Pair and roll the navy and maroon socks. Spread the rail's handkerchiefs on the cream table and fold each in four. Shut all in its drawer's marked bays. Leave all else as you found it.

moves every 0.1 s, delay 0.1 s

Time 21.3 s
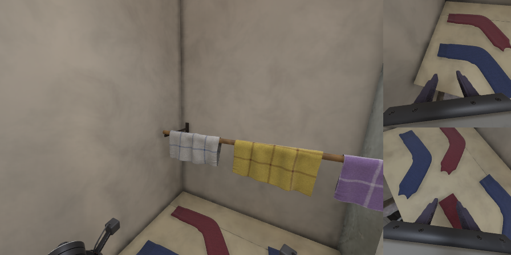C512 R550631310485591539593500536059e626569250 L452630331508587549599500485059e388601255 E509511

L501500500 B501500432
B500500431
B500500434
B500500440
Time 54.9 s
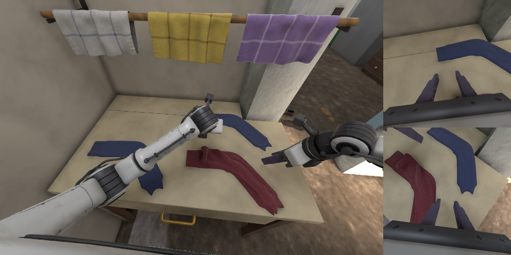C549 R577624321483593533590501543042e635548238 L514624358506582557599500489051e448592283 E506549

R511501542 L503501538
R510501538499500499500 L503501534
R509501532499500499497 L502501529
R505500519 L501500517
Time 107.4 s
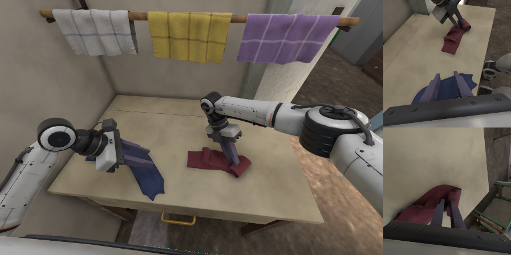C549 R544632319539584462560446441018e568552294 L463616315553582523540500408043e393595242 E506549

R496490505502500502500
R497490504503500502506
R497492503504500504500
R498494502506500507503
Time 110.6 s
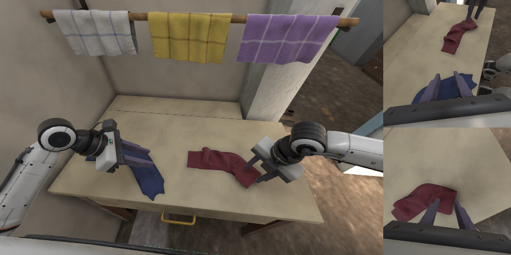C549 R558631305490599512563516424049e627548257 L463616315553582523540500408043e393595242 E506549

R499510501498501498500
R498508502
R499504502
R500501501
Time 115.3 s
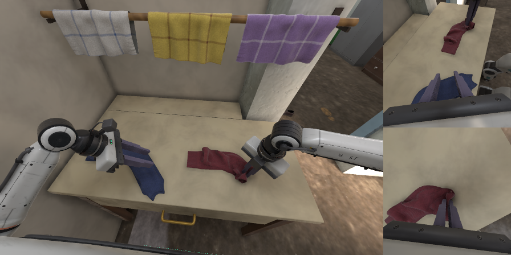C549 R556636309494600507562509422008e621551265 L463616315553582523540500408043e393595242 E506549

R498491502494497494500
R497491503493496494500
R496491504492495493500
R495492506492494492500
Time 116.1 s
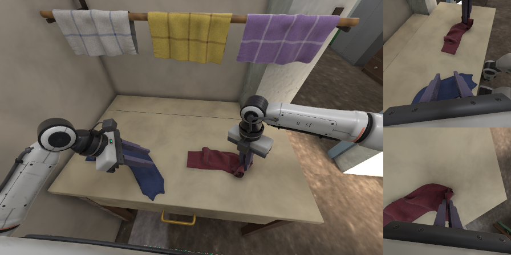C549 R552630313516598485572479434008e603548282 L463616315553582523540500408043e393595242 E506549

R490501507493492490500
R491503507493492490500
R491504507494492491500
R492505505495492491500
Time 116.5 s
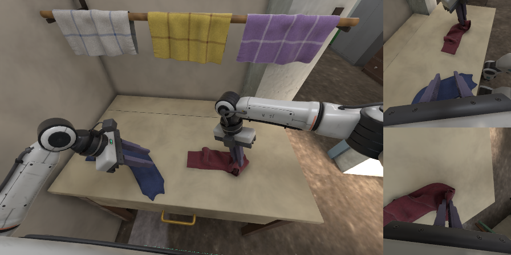C549 R548630317532592477575461447008e586549290 L463616315553582523540500408043e393595242 E506549

R493505504495493492500
R494506503496494493500
R495507503497495493500
R496507503497496494500
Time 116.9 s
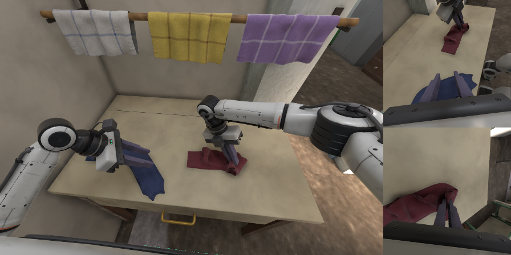C549 R545632318545585474575448459008e572551294 L463616315553582523540500408043e393595242 E506549

R496506502498497496500
R498504501499498498500
R499502500
hold
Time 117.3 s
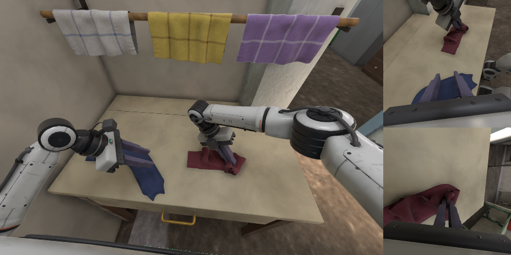C549 R543634319552581473572441464008e563553294 L463616315553582523540500408043e393595242 E506549

R500501500
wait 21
R500500500500500500504
R501499499501500500512e503494501
R502498499e504492502
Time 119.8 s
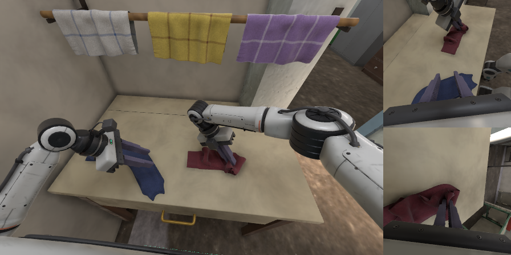C549 R543634319553581473572441465008e563553294 L463616315553582523540500408043e393595242 E506549

R503497499500500501524
R503497499
R503498498500500500508e503494501
R503498498
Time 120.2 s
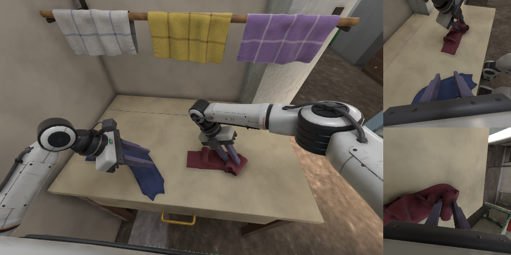C549 R544633319552581474573441464032e565551294 L463616315553582523540500408043e393595242 E506549

R502498499501500500500
hold
hold
hold
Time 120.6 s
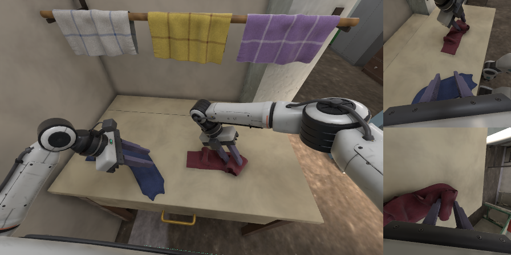C549 R545632318553581475573442464039e566549295 L463616315553582523540500408043e393595242 E506549

hold
R498497501
R496494502500500501500
R494492503500500502500
R494491503501500502500e499489502
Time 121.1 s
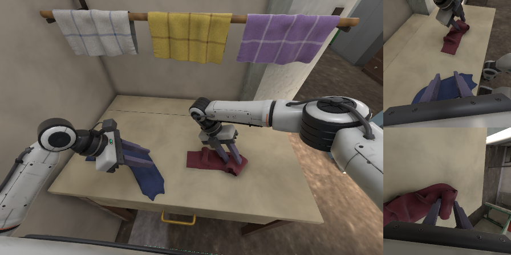C549 R544630319552582475573442464039e566548295 L463616315553582523540500408043e394595242 E506549

R493491503e495487502
R492490504501500502500e496490502
R493490504e497491501
R494490504500501502500
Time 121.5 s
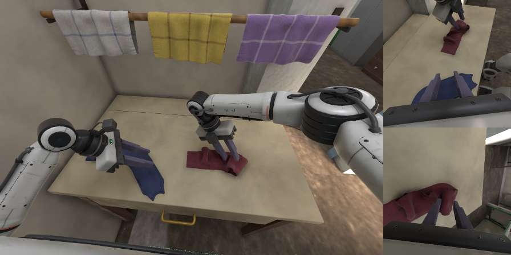C549 R541626320549584476575445463039e565544295 L464616315553582523540500408043e394595242 E506549

R494492503
R495494502501500501500
R497497501
hold
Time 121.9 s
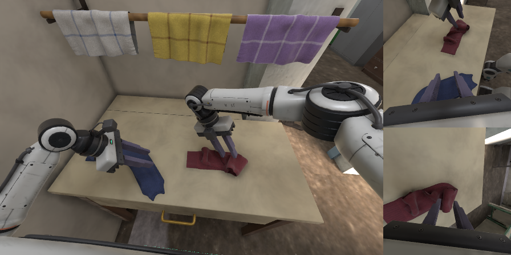C549 R539623321548585476576447462039e564542296 L463616315553582523540500408043e394595242 E506549

R500500500
hold
R500500500500500501500
R502501499502501504500
R504501497504502507500
R507501496506502509500
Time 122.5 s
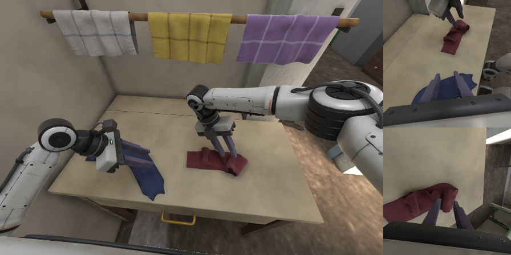C549 R539623321545586477577449461039e566541296 L464616315553582523540500408043e394595242 E506549

R507502496506502511500
R507502496507503513500
R508501495508503514500
R509501494508503514500
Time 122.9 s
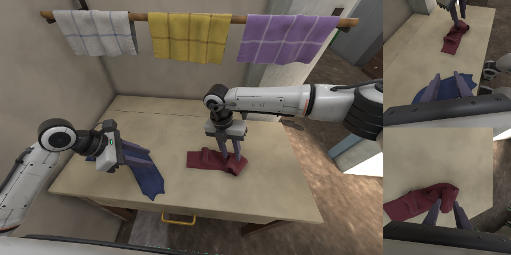C549 R542624320530594485582467454039e583538293 L464616315553582523540500408043e394595242 E506549

R509501495508503515500
R509501494509504515500
R509501494509504515500
R508500495508503515500
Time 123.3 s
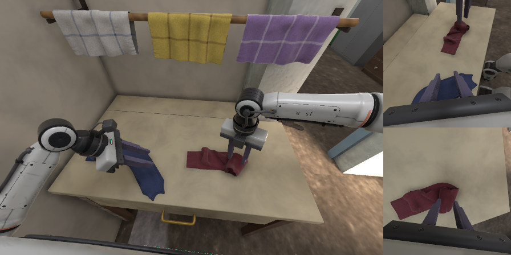C549 R546624317508600498584492447039e604538283 L463616315553582523540500408043e394595242 E506549

R508499495508503514500
R507500495507503513500
R506500496506502512503
R506499497506502510500
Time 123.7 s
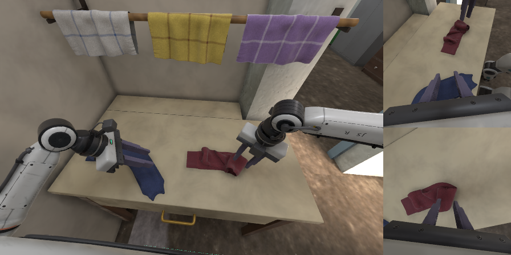C549 R549624315486598511581517443039e620540268 L463616315553582523540500408043e393595242 E506549

R505499497505502508500
R503499498
R501500500501500501500
hold
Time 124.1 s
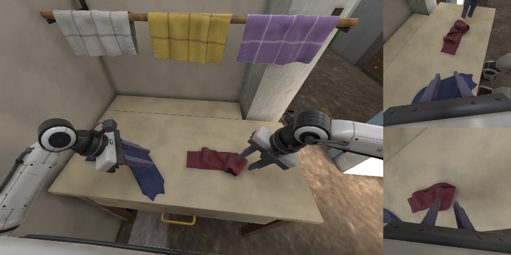C549 R551623314475595518576531443042e627542259 L463616315553582523540500408043e393595242 E506549

hold
hold
hold
R500505501499500499500
R500510502498499498503
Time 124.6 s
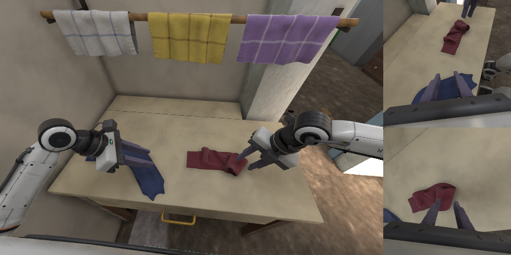C549 R551623314475595518577531444042e627542258 L463616315553582523540500408043e394595242 E506549

R499513503498498497500
R498514503498498497500
R498515503497499497500
R498514503498499497500
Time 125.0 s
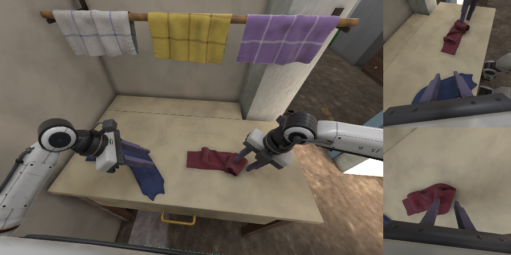C549 R551629315479597514579526444045e624543262 L463616315553582523540500408043e394595242 E506549

R497512502499499498500
R496510502
hold
hold
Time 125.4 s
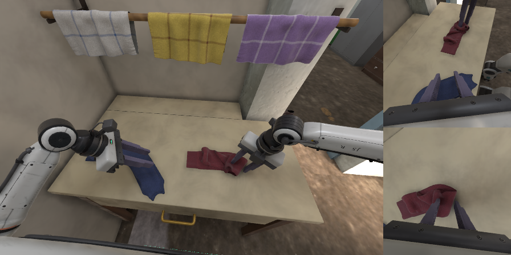C549 R549634316481597512580523445045e621546266 L463616315553582523540500408043e393595242 E506549

R500500500
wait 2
R500502500
R500503500
R500503500
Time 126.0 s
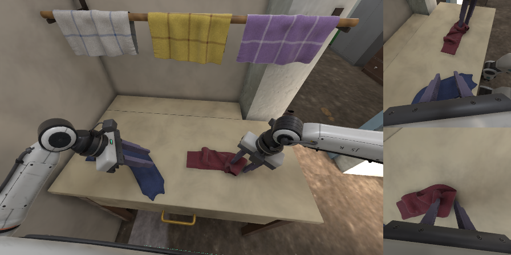C549 R549635316481597512580523445046e621546266 L463616315553582523540500408043e393595242 E506549

R500504500
R500504500
R500504500
R500505500e498498503
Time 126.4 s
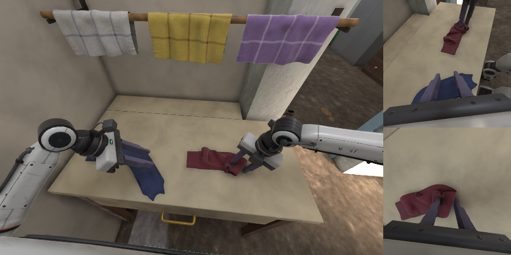C549 R549636316481597513580523445046e620547266 L463616315553582523540500408043e394595242 E506549

R500505500e498498503
R500500500500500500500
hold
hold
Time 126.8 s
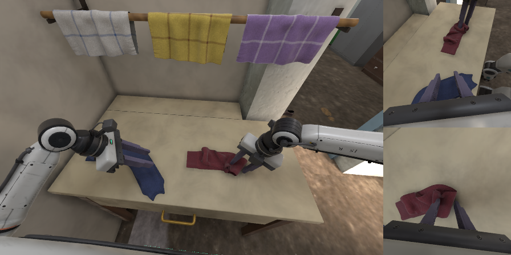C549 R549636316480597513580524445045e620546267 L463616315553582523540500408043e394595242 E506549

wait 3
R500502500499500499500
hold
R500502500500500499489
R499502500
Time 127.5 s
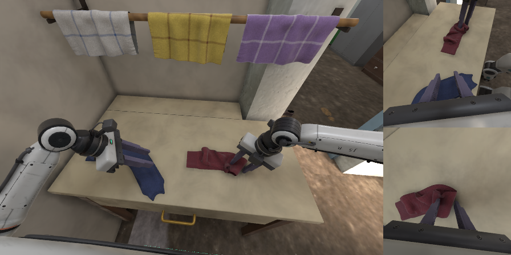C549 R549636316481597513580523445045e620546267 L463616315553582523540500408043e394595242 E506549

R498502501499500500478
R497502502
R498503502499500499490
R497503502500500499490
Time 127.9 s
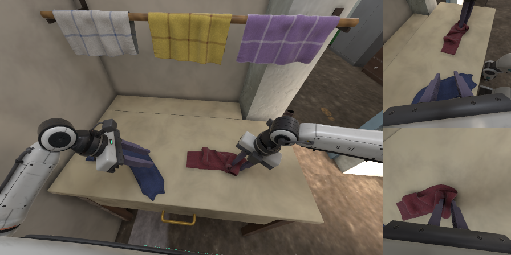C549 R548636317481597513580523445024e619546268 L464616315553582523540500408043e394595242 E506549

R497503501500500500492
R497503501499500500492
R497504502499500499495
R498504501500500499495
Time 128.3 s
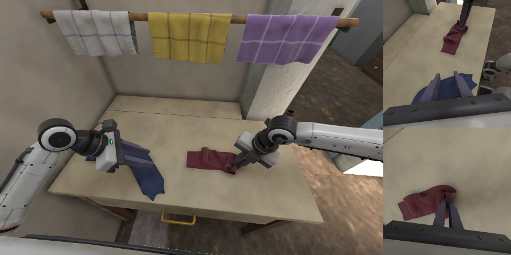C549 R547636318481597513580523445010e618546269 L463616315553582523540500408043e393595242 E506549

R499504500500500500495
hold
hold
hold
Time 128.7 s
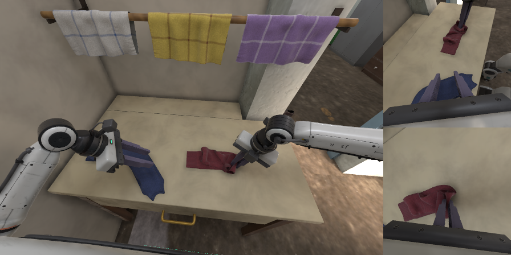C549 R546636319481597513580523445009e618546270 L463616315553582523540500408043e394595242 E506549

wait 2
R498497501498499498500
R496489503497498496500
R493482504496498495500
R493477505496497495500
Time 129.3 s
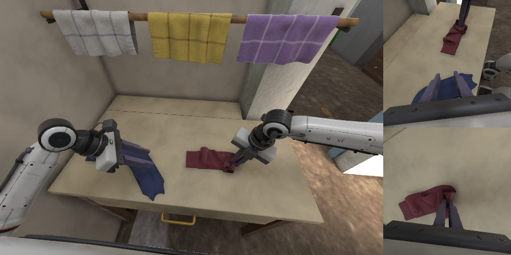C549 R545632319485598510582518446009e616545272 L463616315553582523540500408043e393595242 E506549

R493474505496497494500
R492472504496496494500
R490471503497495494500
R490469503498494494500
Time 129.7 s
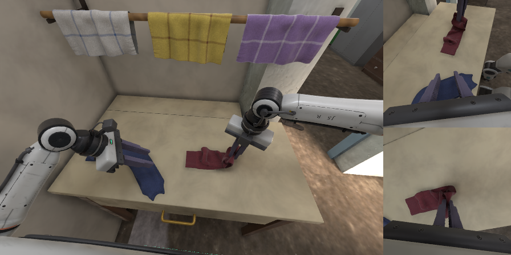C549 R541621321493600503586508450009e609539279 L463616315553582523540500408043e394595242 E506549

R490468502498494495500
R489468502497494495500
R489468502497494495500
R490468502498494495500
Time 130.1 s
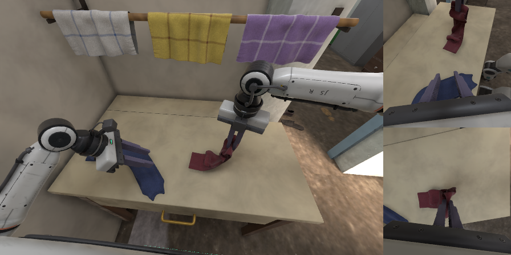C549 R537606322501600499591499458009e602532284 L463616315553582523540500408043e393595242 E506549

R491469501498494495500
R491471501498494495500
R491474501498495495500
R492476500498496496500
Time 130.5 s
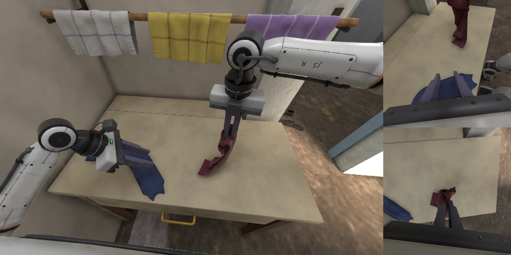C549 R533593323508600497594491466009e594525288 L463616315553582523540500408043e393595242 E506549

R494479500499496497500
R495483500499496497500
R497490500
hold
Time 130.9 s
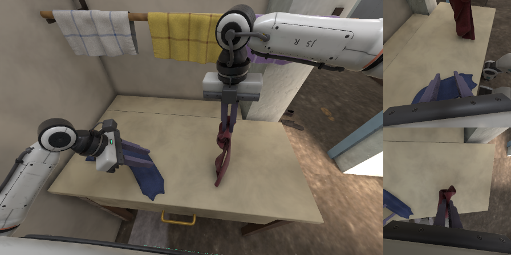C549 R530585323513599495595486472009e588520290 L463616315553582523540500408043e393595242 E506549

R500500500
hold
hold
hold
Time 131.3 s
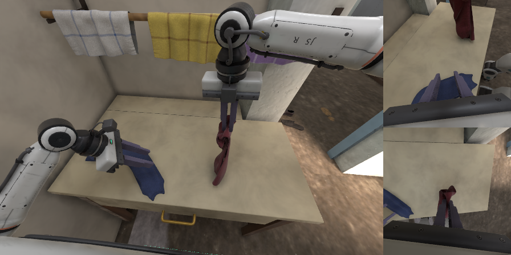C549 R530584323513599495595486471009e587519290 L463616315553582523540500408043e393595242 E506549

hold
hold
hold
hold
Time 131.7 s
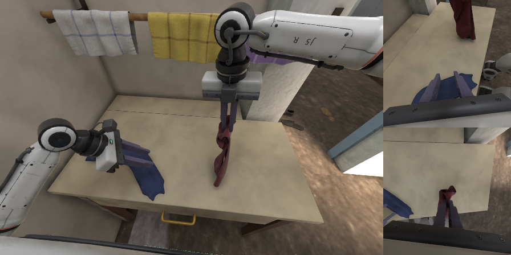C549 R530584323513599495595486471009e587519290 L463616315553582523540500408043e393595242 E506549

hold
hold
hold
hold
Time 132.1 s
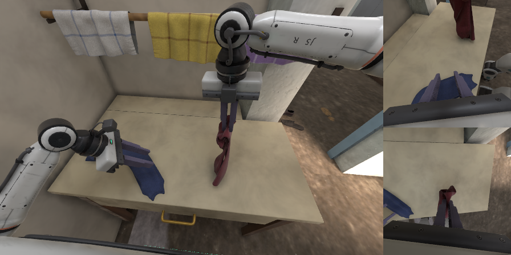C549 R530584323513599495595486471009e587519290 L463616315553582523540500408043e393595242 E506549

hold
hold
hold
hold
hold
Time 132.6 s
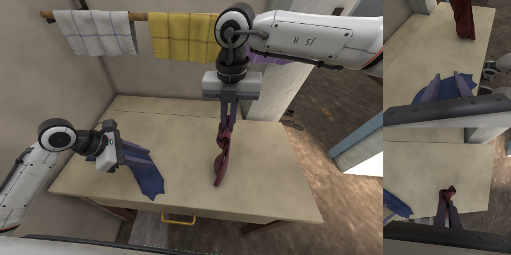C549 R530584323513599495595486471009e587519290 L463616315553582523540500408043e393595242 E506549

hold
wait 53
R504504499
R509508498500500501500e511501496
R512512497500501502500
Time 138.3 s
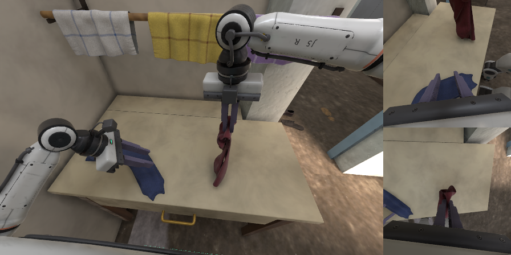C549 R531586322513599495595486471009e588520290 L464616315553582523540500408043e394595242 E506549

R513513496501501502500
R514515496501501502500
R515515496501501502500
R516516495501501503500
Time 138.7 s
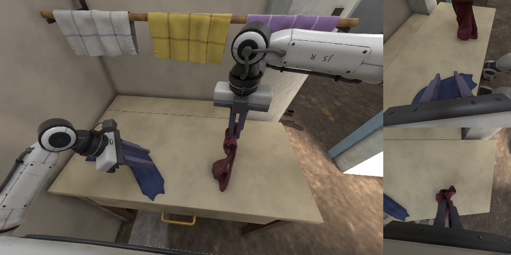C549 R537592321509600497595490469009e595522287 L463616315553582523540500408043e394595242 E506549

R517517494501501503500
R518519494501501503500
R519519495501502503500
R519519495501502503500
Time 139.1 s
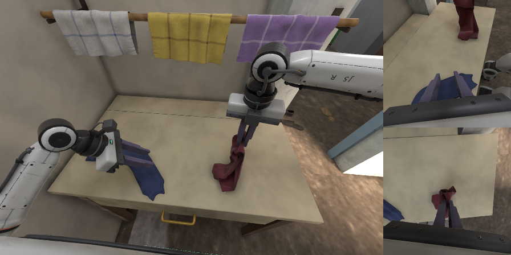C549 R545600318504600498594495467009e605527282 L463616315553582523540500408043e394595242 E506549

R519519494501501503500
R519520493501501502500
R519520494501502502500
R519519494501502502500
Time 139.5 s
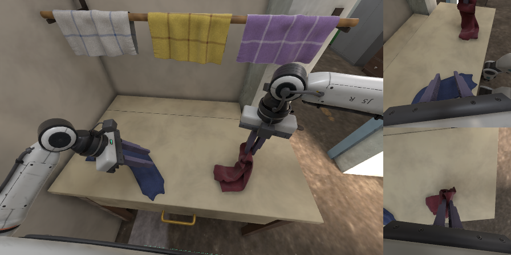C549 R553608316500600500594500465009e614532275 L463616315553582523540500408043e393595242 E506549

R519518493501502502500
R519518493500502502500
R518518494500501502500
R516517494501501501500
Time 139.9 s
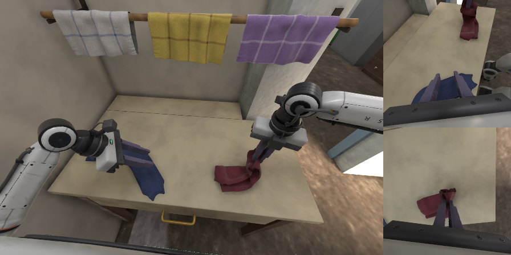C549 R561617313497600501592503462009e621536267 L463616315553582523540500408043e393595242 E506549

R515516494501502501500
R514514495501502501500
R513513495501501502500
R512512495500501501500
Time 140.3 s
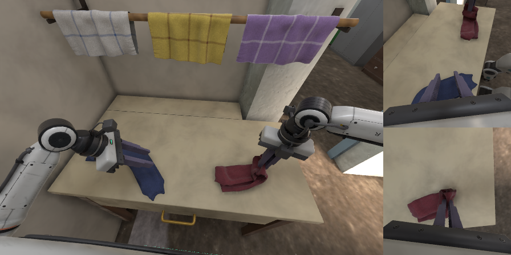C549 R568623310495600502592505460009e625539261 L463616315553582523540500408043e393595242 E506549

R510509496500501501500
R505505498
hold
hold
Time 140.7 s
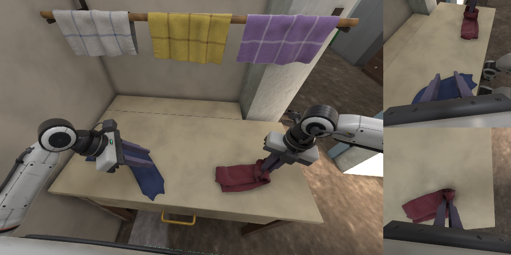C549 R571627309494600502591507459009e628540257 L463616315553582523540500408043e393595242 E506549

hold
hold
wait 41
R498500500499499497500e496495508
R495500500498497495500e491496515
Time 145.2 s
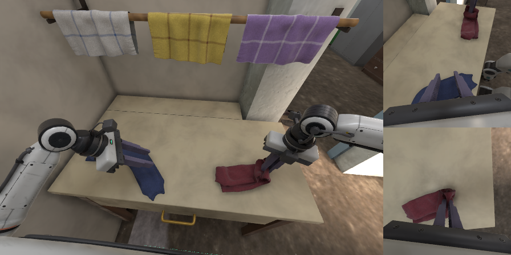C549 R571627309494600502591506459009e628540257 L463616315553582523540500408043e394595242 E506549

R493500500498495493500
R492500499497494491500
R491500499497494490500
R491499499497493489500
